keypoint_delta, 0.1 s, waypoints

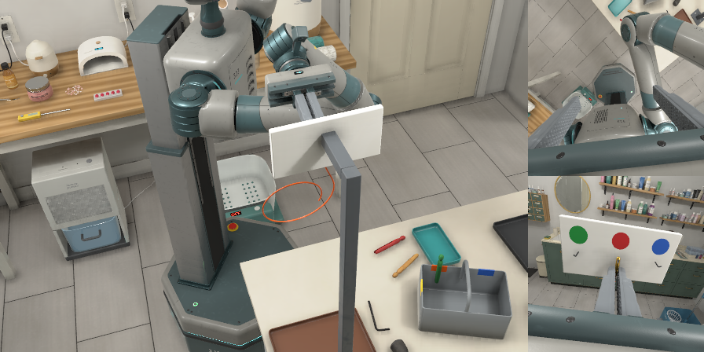R 53 691 851, 22 21 -95, -97 -1 -22, 5. L 72 617 1337, 0 100 0, -31 0 -95, 128. Camera 1350, -5 67 74, 100 7 0

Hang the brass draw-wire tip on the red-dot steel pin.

R501513497496477496506477498 L500501500501499499501499499
